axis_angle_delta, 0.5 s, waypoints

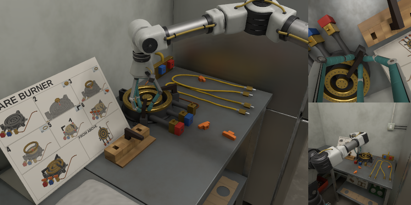R 722 -95 902, 3 -2 -100, 86 50 1, 22, tips 0 -22 198, 11 10 198, -11 9 198. Base. Camera 175 614 1489, 48 -69 -53, -82 -57 0

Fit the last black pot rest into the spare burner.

position: -0.2 0.5 2.6; gripper: 3.3; thumb: 0.0 0.0 0.1; index: 0.8 0.2 0.2; middle: -0.8 0.2 0.1
base: 0.0 -0.1 0.0
